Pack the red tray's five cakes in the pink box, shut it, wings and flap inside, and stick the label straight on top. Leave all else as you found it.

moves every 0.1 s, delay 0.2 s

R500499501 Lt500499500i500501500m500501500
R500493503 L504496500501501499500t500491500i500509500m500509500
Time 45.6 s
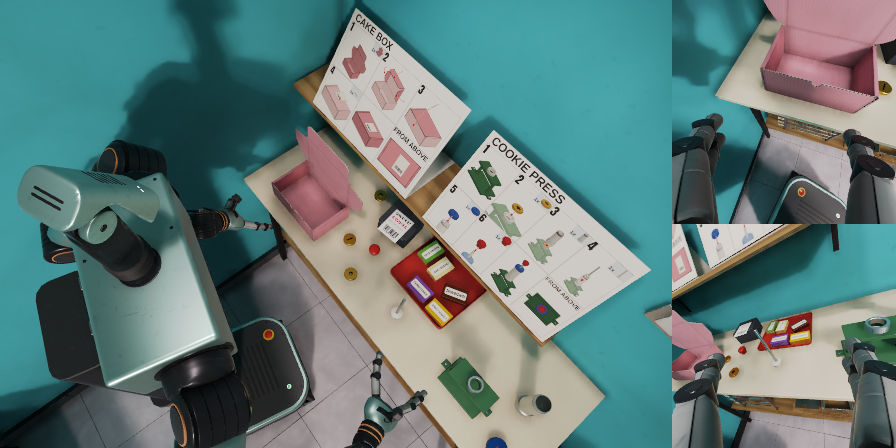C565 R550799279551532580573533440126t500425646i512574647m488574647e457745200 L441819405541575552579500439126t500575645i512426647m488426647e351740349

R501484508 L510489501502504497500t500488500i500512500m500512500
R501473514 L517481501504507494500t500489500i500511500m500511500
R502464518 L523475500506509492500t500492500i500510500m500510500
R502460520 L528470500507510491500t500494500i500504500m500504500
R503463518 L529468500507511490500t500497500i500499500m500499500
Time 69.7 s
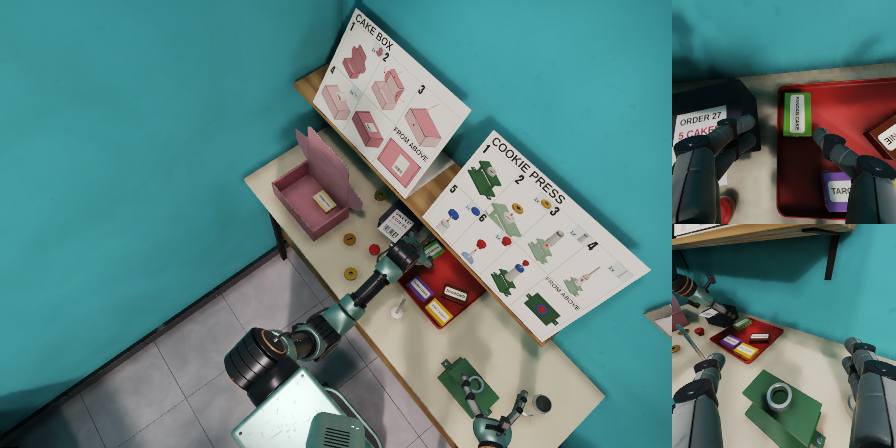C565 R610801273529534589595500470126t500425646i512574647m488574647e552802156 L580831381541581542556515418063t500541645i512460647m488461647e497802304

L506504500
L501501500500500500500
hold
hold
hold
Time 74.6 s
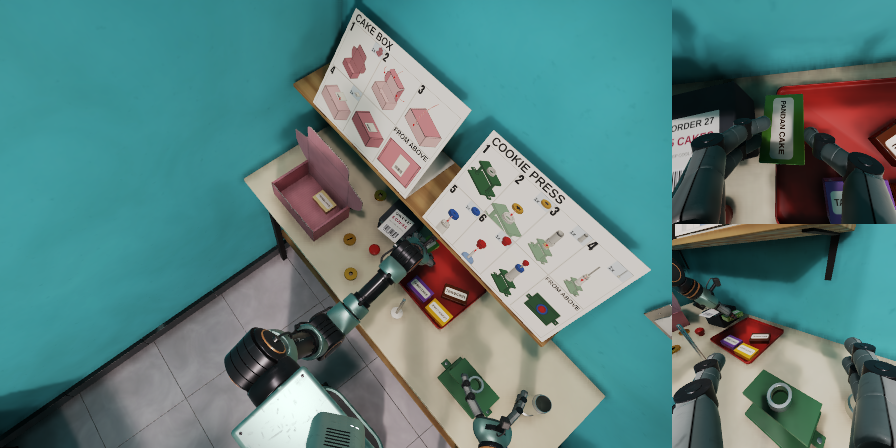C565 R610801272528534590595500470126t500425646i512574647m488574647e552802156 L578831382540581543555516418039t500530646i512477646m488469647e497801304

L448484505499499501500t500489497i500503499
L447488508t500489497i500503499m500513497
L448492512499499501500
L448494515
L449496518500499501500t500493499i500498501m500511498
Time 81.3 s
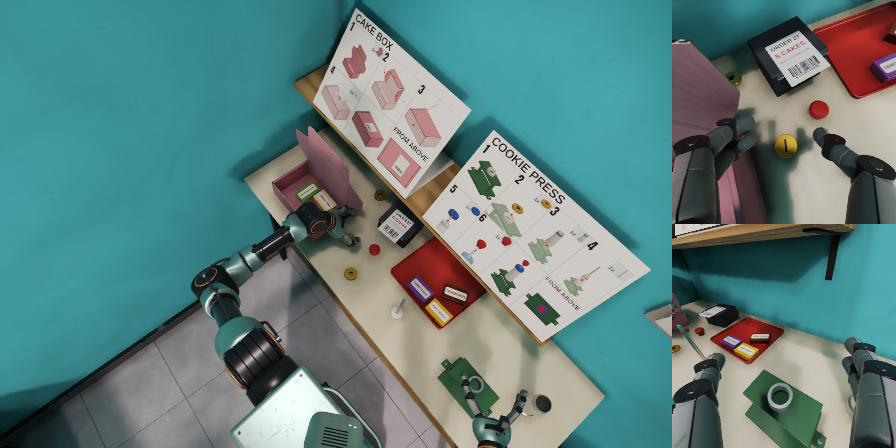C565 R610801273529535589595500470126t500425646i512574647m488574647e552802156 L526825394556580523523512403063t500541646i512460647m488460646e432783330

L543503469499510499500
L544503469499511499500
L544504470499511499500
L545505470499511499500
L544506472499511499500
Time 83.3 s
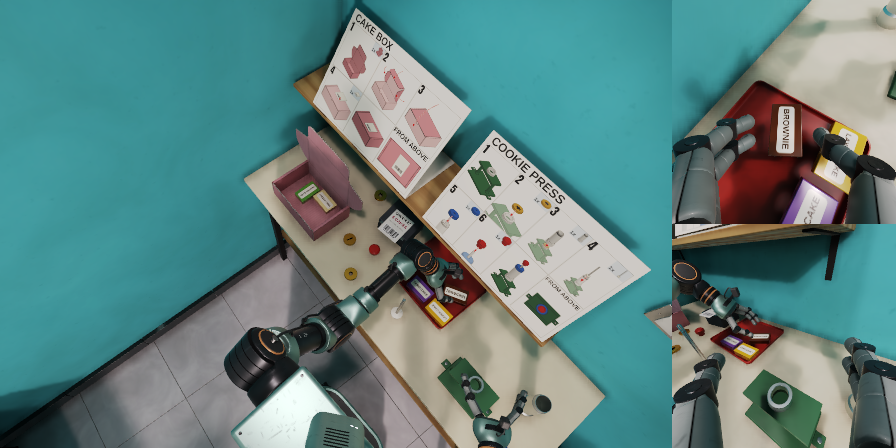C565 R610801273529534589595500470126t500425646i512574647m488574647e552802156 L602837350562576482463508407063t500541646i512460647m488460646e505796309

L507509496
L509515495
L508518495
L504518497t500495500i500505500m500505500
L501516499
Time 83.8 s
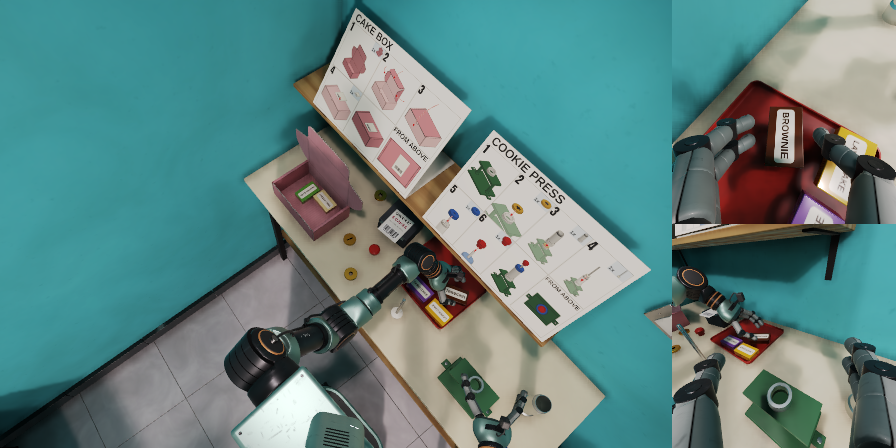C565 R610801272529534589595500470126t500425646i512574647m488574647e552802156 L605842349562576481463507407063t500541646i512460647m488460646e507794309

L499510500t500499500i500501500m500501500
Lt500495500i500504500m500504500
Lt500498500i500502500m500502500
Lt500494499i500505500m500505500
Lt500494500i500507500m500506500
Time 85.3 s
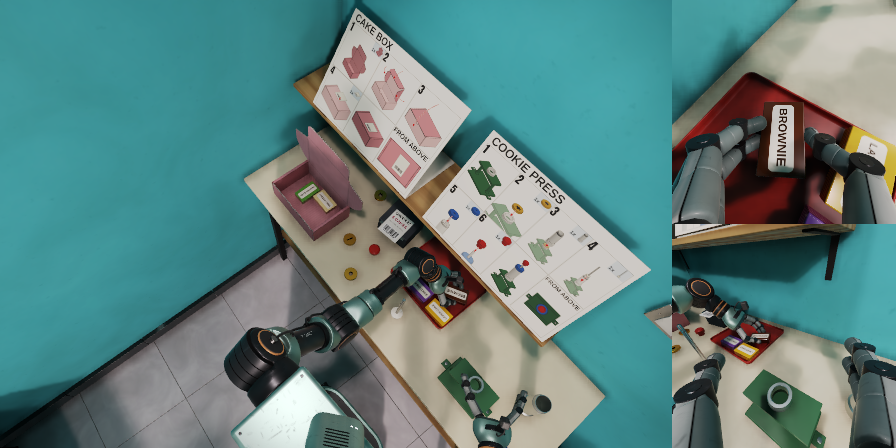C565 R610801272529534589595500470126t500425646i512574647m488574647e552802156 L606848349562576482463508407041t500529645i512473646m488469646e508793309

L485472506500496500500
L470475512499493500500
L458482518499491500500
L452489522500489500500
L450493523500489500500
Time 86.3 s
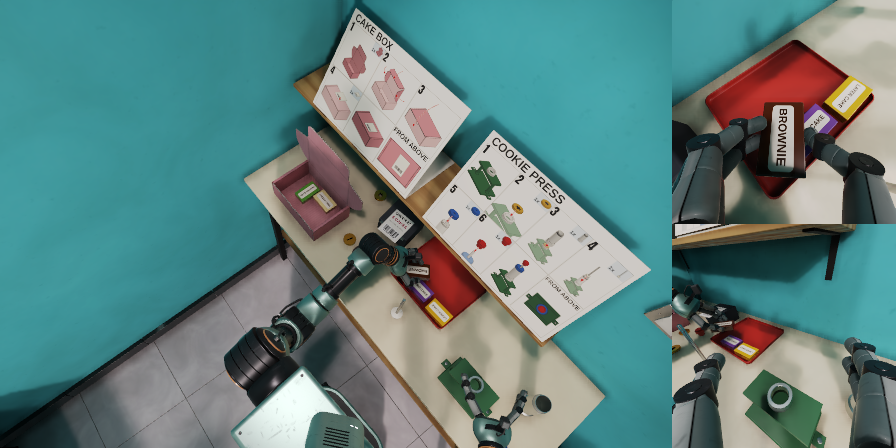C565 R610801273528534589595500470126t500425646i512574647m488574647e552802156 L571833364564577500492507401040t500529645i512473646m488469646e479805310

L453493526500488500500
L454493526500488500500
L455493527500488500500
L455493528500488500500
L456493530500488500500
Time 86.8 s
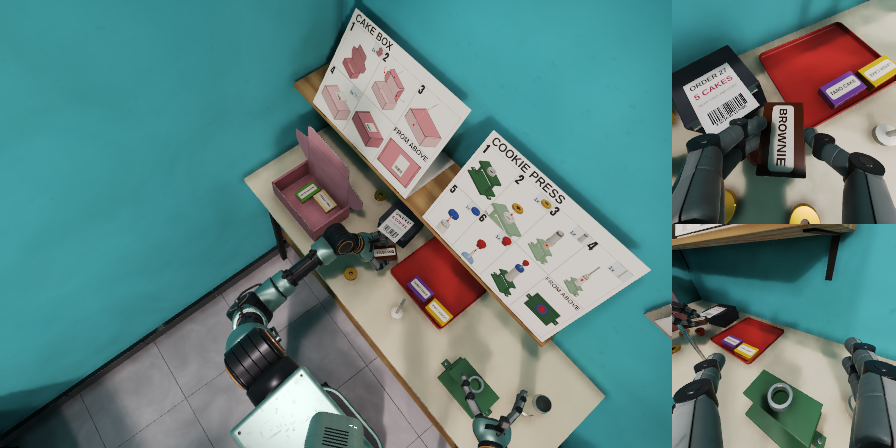C565 R610801273528534589595500470126t500425646i512574647m488574647e552802156 L545830378563577514514507401040t500529645i512473646m488469646e450799319

L457493531500488499500
L458493533500488499500
L460493535500489500500
L463493536500489501500
L465494538501488500500
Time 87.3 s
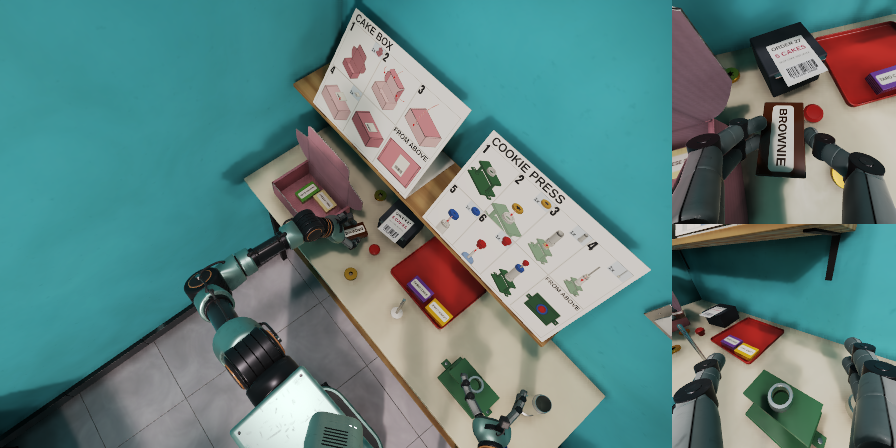C565 R610801273528534589595500470126t500425646i512574647m488574647e552802156 L521827395558576528535506407040t500529645i512473646m488469646e426780329

L466494540501488500500
L468494539500489500500
L471493538500490500500
L476494533501491500500
L483495525501493501500
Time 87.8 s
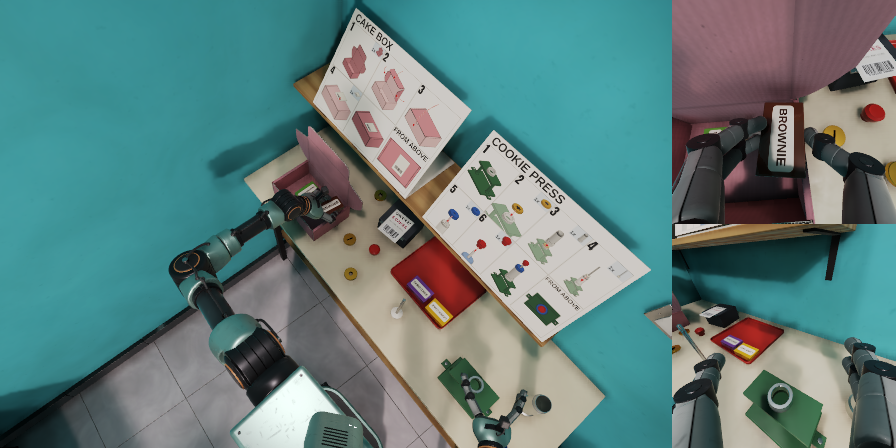C565 R610801273529534589595500470126t500425646i512574647m488574647e552802156 L503824417551576539554506416040t500529645i512473646m488469646e420765336

L489497515501495501500
L494498507
L498498501
hold
L500498499500500500500
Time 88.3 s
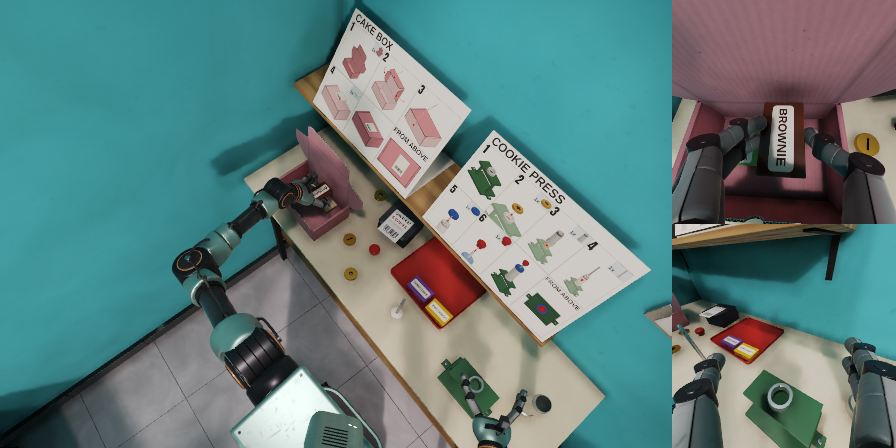C565 R610801273529535589595500470126t500425646i512574647m488574647e552802156 L495823427547576544561507421040t500529645i512473646m488469646e422765337

hold
hold
L501509500
L502519501
L504528502
L505531503
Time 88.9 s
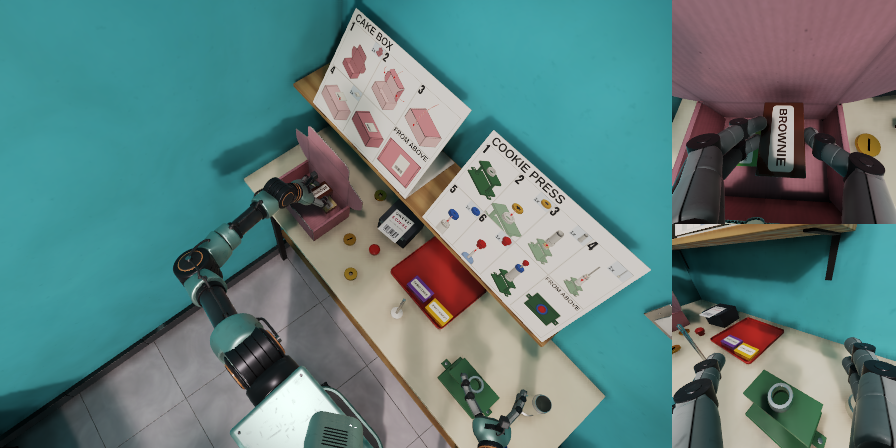C565 R610801273529534589595500470126t500425646i512574647m488574647e552802156 L495824427547576544561507421040t500529645i512473646m488469646e423767337

L504528501
L502521500t500492499i500503500m500508499
L501516500t500497500i500501500m500503500
L500512499t500501500i500499500m500499500
L500506499t500502500i500498500m500498500
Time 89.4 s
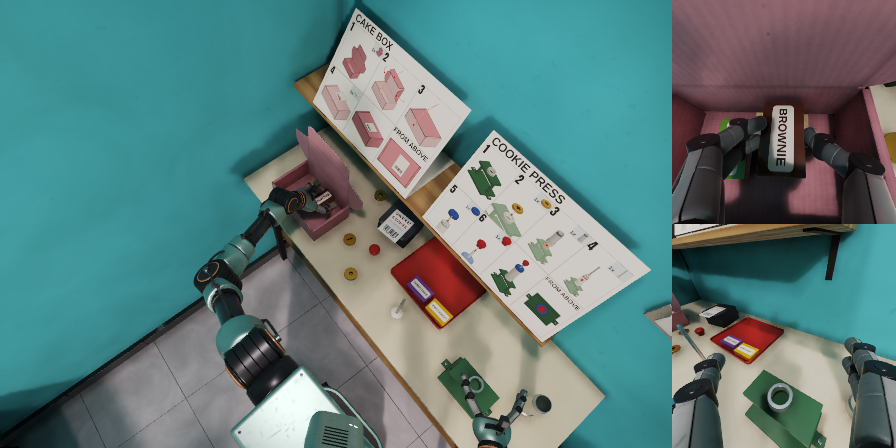C565 R610801273529535589595500470126t500425646i512574647m488574647e552802156 L497839429547576544561507421041t500529645i512473646m488469646e433780334

Lt500503500i500496500m500497500
Lt500504500i500495500m500496500
Lt500505500i500491501m500496500
Lt500504500i500491501m500499500
Lt500503500i500495500
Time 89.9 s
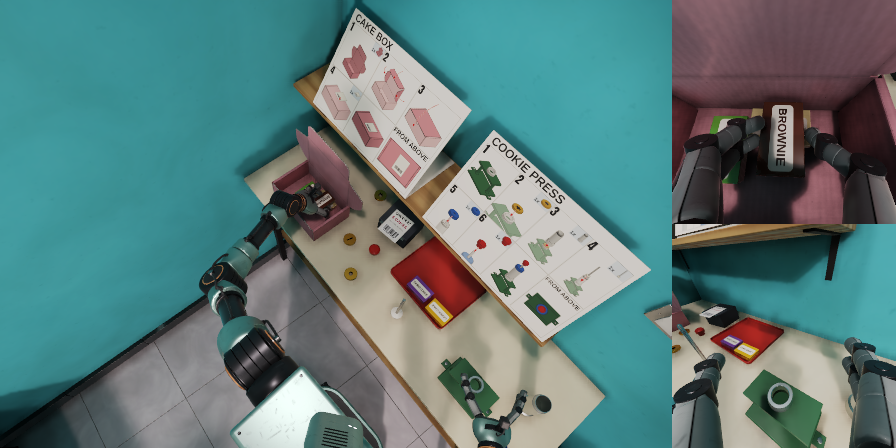C565 R610801273529534589595500470126t500425646i512574647m488574647e552802156 L498843429547576544561507421047t500532645i512470646m488465647e435782334

L499492499i500499500
L499481499i500501500
L498468495500501500500
L497459489500503499500
L503462478500507499500t500504500i500496500m500496500
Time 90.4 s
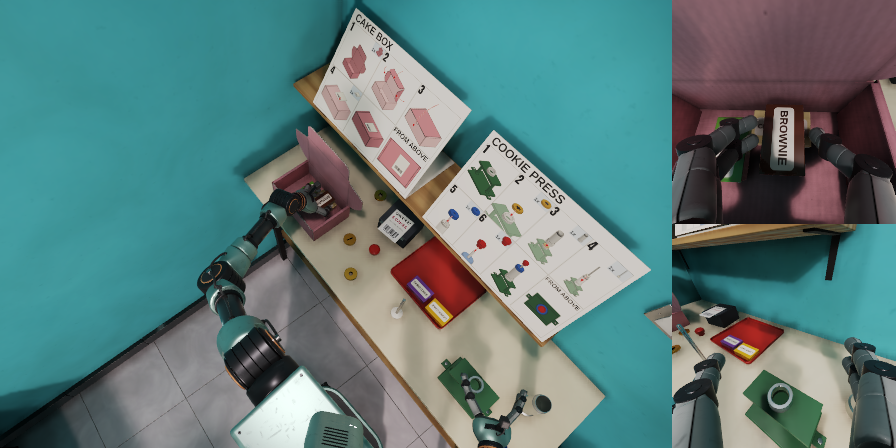C565 R610801273529534589595500470126t500425646i512574647m488574647e552802156 L497840429547576544562507422056t500537645i512463647m488464647e433780334

L515475464499512498500
L525489457499516498500
L530497457499518498500t500502500
L534500458499519497500
L535501460499519497500
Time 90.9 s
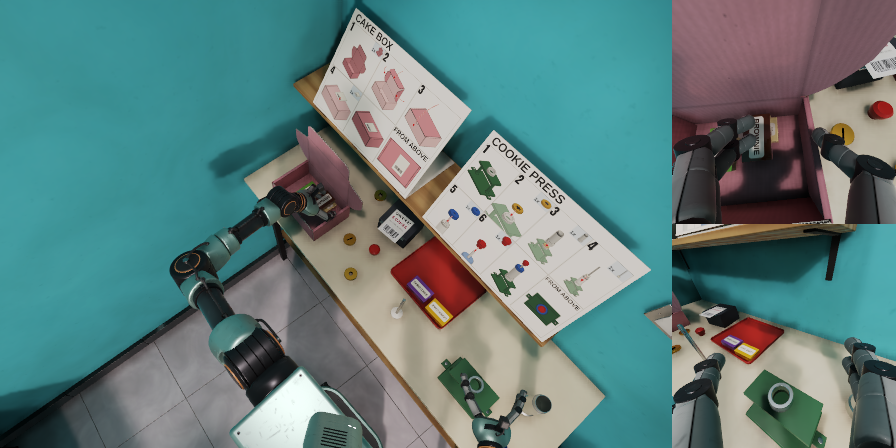C565 R610801273529534589595500470126t500425646i512574647m488574647e552802156 L503825415555576535548506413062t500540645i512460647m488461647e420765336

L538501461499519498500
L539501463499519498500
L539501465499518498500
L540502467499518498500
L541503468499518498500
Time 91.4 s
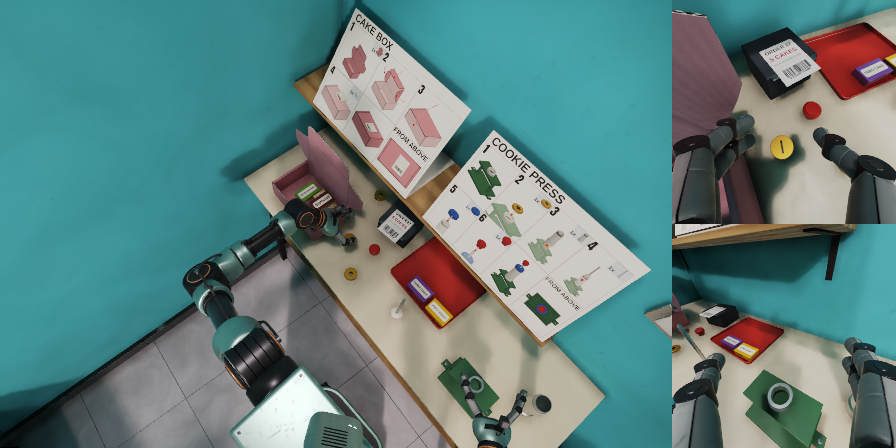C565 R610801273529535589595500470126t500425646i512574647m488574647e552802156 L524826394567573513515503401063t500541645i512460647m488460647e427778332

L542503468499518498500
L543503467499518498500
L542503467499518498500
L542504467499518498500
L541505467499518498500
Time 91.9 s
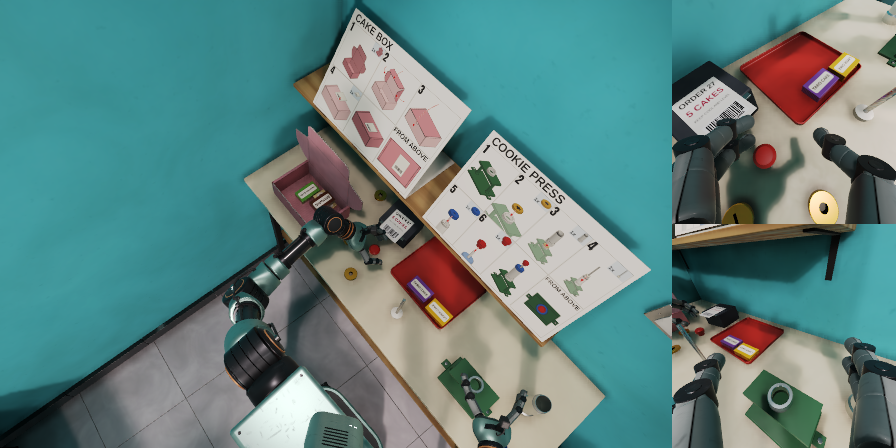C565 R610801273529535589595500470126t500425646i512574647m488574647e552802156 L547828377570571488482502402064t500541645i512460647m488460647e451794327

L541506465499518498500
L539506465499518498500
L537506463499518498500
L536506462500518497500
L532507464500517497500
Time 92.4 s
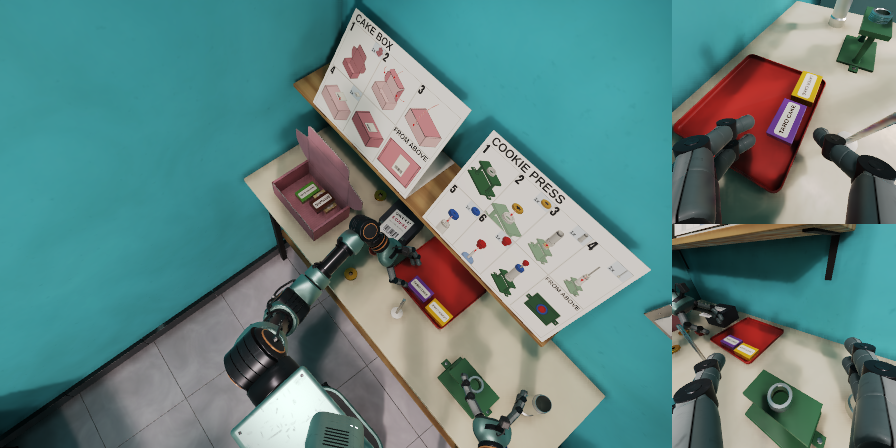C565 R610801273529534589595500470126t500425646i512574647m488574647e552802156 L569832359564568464450501413064t500541645i512460647m488460647e478799322

L528507466499516498500
L521505472499512499500
L515503479500509499500
L508501488500505499500
L503500496500502500500
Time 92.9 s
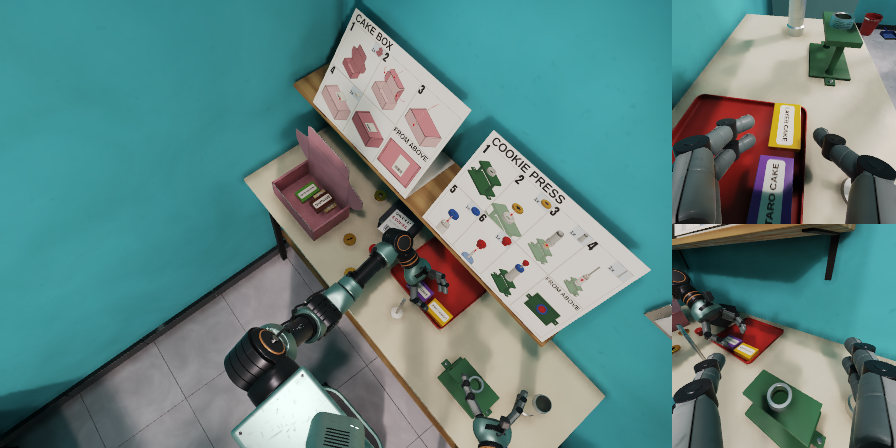C565 R610801273529534589595500470126t500425646i512574647m488574647e552802156 L586836340553564445427503432064t500541645i512460647m488460647e498795317

hold
hold
L498499499
hold
hold
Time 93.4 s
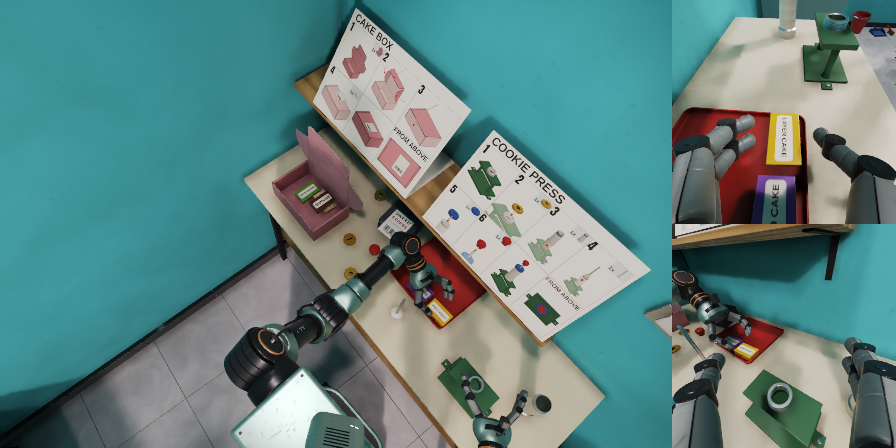C565 R610801273529534589595500470126t500425646i512574647m488574647e552802156 L589836337550564442423503436064t500541645i512460647m488460647e502794316

L503506496
L506513492500499500500
L505517491
L503519494t500496500i500504500m500504500
L501517497t500495500i500505500m500505500
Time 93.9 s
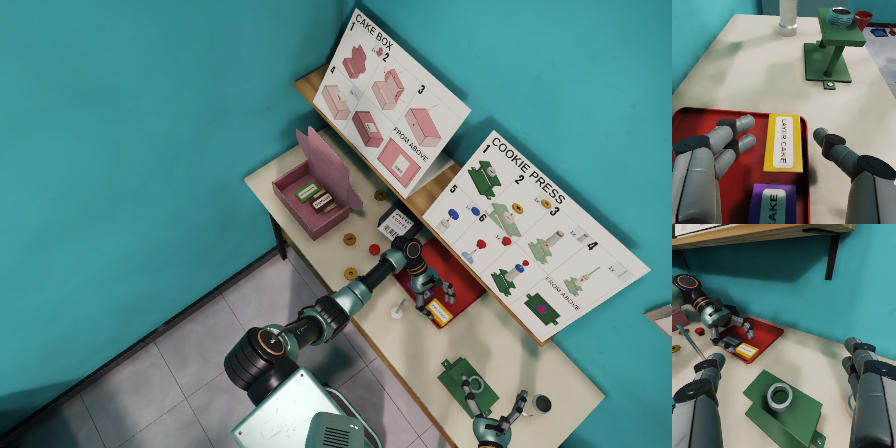C565 R610801273529534589595500470126t500425646i512574647m488574647e552802156 L591840335551564443424503435064t500541645i512460647m488460647e503794315

L499513499t500499500i500501500m500501500
L499507500t500496500i500503500m500503500
Lt500498500m500502500
Lt500496500i500503500m500503500
L499499499t500492499i500506499m500507499
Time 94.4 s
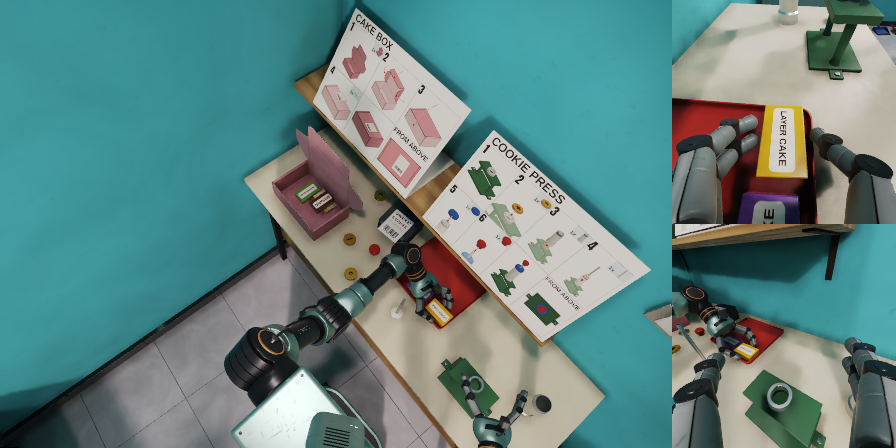C565 R610801273529534589595500470126t500425646i512574647m488574647e552802156 L591847334551564443424503435055t500537646i512464647m488464647e504794315

Lt500489498i500509499m500509499
Lt500489498i500509499m500509499
Lt500490498i500508499m500510499
Lt500490498i500506499m500511498
Lt500490498i500506499m500512498
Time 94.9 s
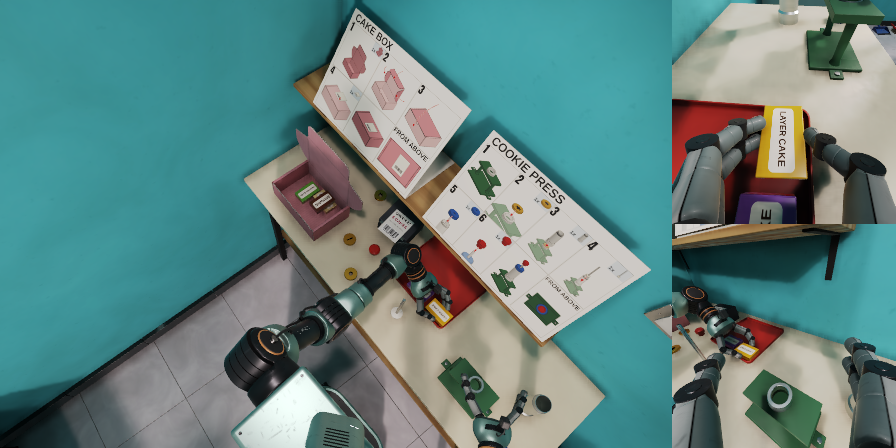C565 R610801273529534589595500470126t500425646i512574647m488574647e552802156 L591847334551564443424503435041t500529645i512473646m488469647e504794315

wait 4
L499499500
hold
L499500500
hold
hold
L499489500
L497478502500499500500
L489473510500496499500
L479474519500493500500
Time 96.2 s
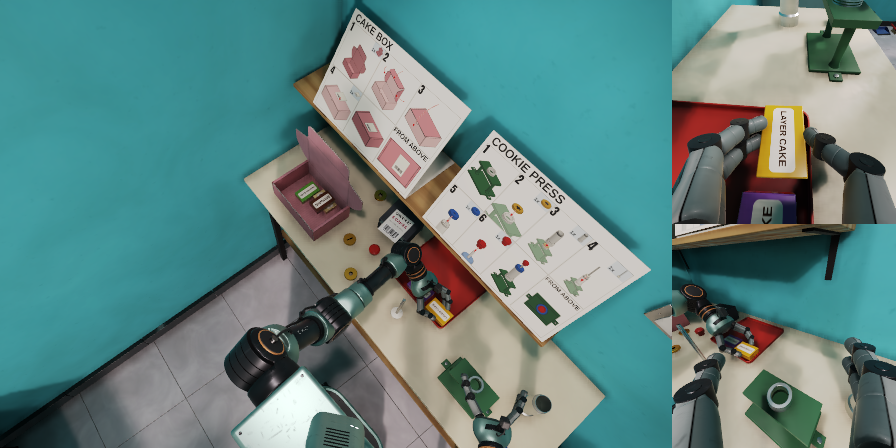C565 R610801273528534589595500470126t500425646i512574647m488574647e552802156 L591845334551564443424503435040t500530645i512474646m488470647e504794315

L471481528500490500500
L466488534500487500500
L463493536499486500500
L462492537499486500500
L463492535500487500500
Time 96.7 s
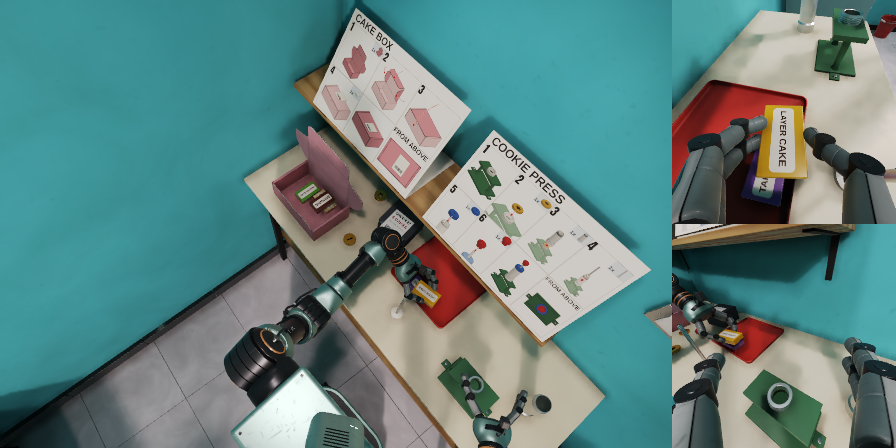C565 R610801273528534589595500470126t500425646i512574647m488574647e552802156 L578835348560565453437503423040t500530645i512474646m488470647e490799317

L462492533500486500500
L460493533500485499500
L460493532500486499500
L461493532500486500500
L460492532500485500500
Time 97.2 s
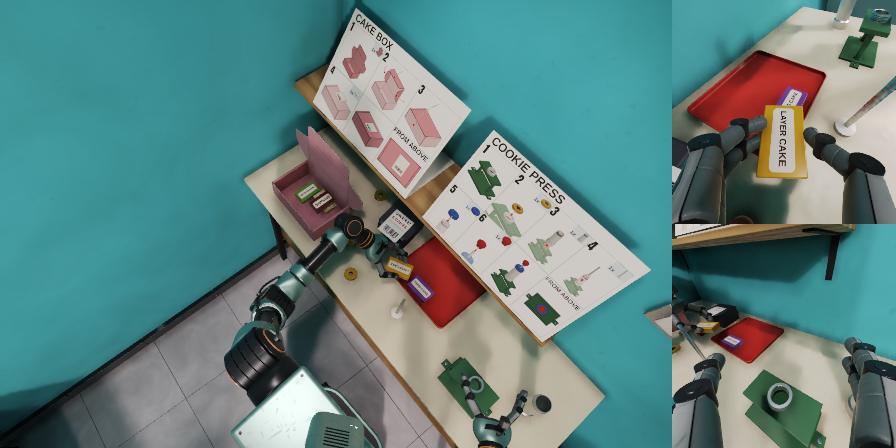C565 R610801273528534589595500470126t500425646i512574647m488574647e552802156 L557831367571564471459503409040t500530645i512474646m488470647e465798324

L460493531500485500500
L460493530500486500500
L460493530500486500500
L461493531501485500500
L461494532501484500500
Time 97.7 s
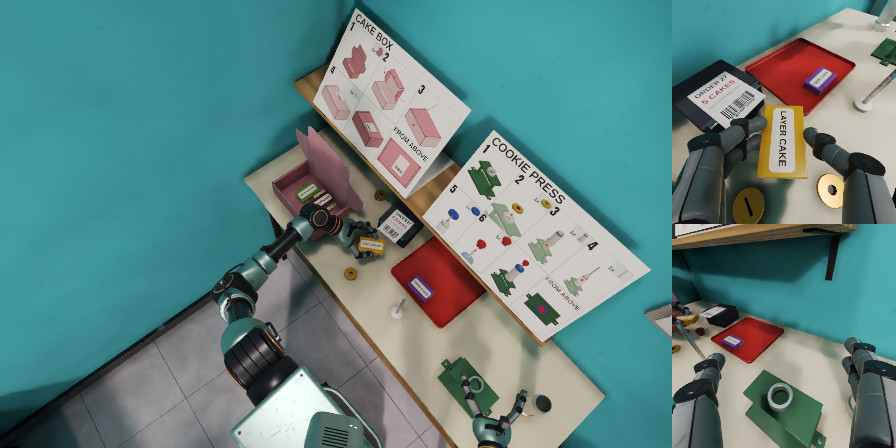C565 R610801273528534589595500470126t500425646i512574647m488574647e552802156 L535828384576565490485502401040t500530645i512474646m488470647e441789329

L461494532500484500500
L462494531500485499500
L462494533500485500500
L463494534501485500500
L464495535501484500500
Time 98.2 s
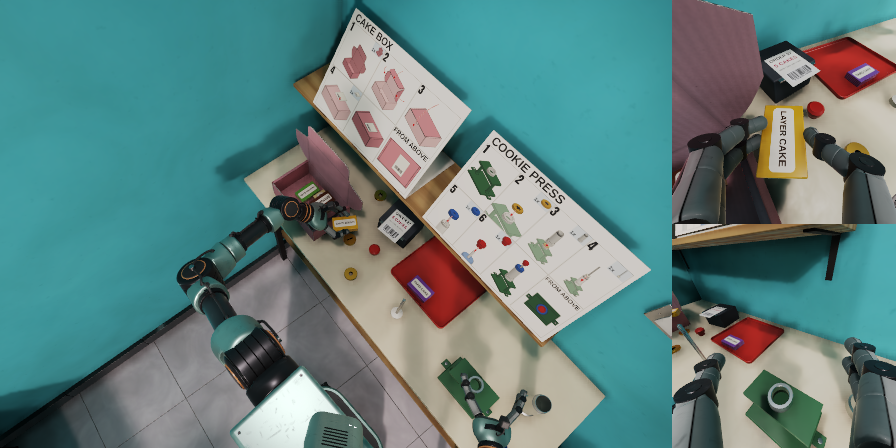C565 R610801273528534589595500470126t500425646i512574647m488574647e552802156 L514825402575564512514503401040t500530645i512474646m488470647e423772333

L465495535500484500500
L467495536500485500500
L468496538501485500500
L470497537501485500500
L474497533500486500500
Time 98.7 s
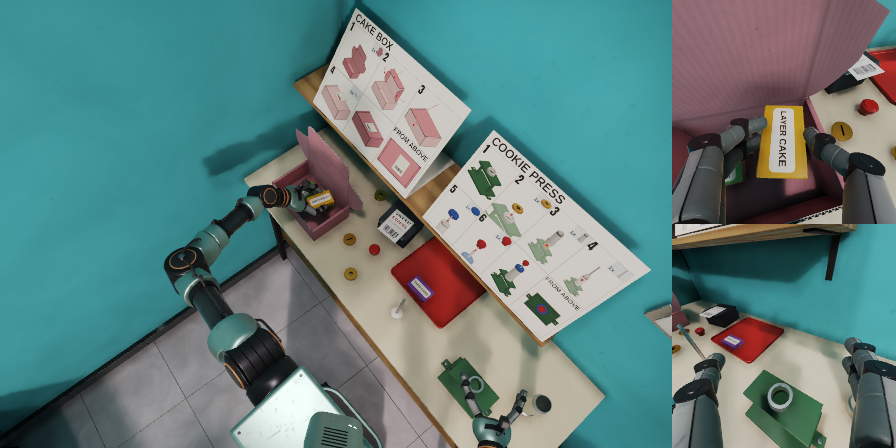C565 R610801273529534589595500470126t500425646i512574647m488574647e552802156 L494823423569564533542503409040t500530645i512474646m488470647e418761336

L478496529500488500500
L483497522501491500500
L489498514501494500500
L494498506
L498498501500498500500
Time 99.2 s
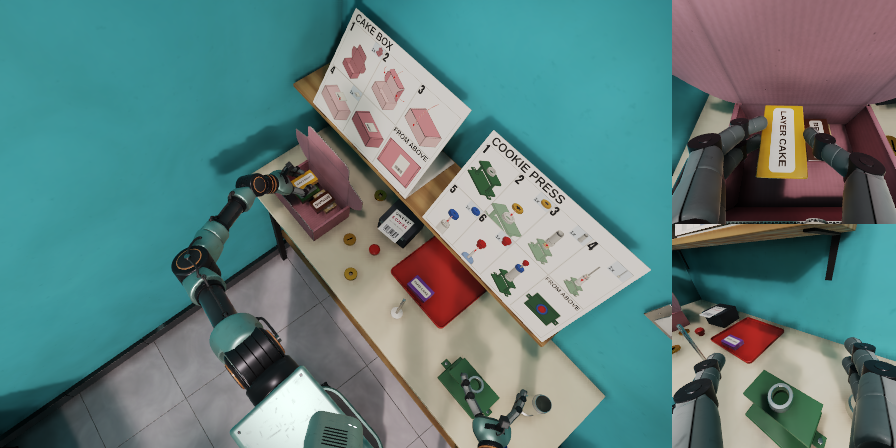C565 R610801273529535589595500470126t500425646i512574647m488574647e552802156 L482822439560564547560503420040t500530645i512474646m488470647e422764338

hold
hold
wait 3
L500497498
hold
hold
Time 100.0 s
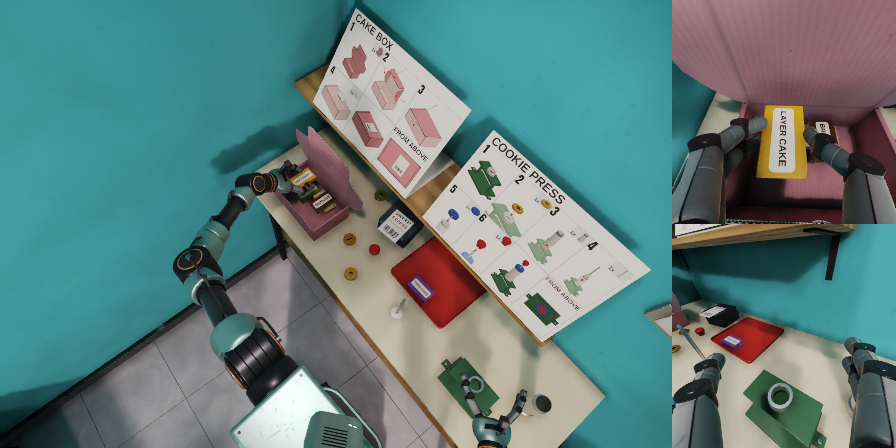C565 R610801273529535589595500470126t500425646i512574647m488574647e552802156 L481822440559564549562503421040t500530645i512474646m488470647e422765338

hold
L501508500
L503519501
L505529501
L505531502
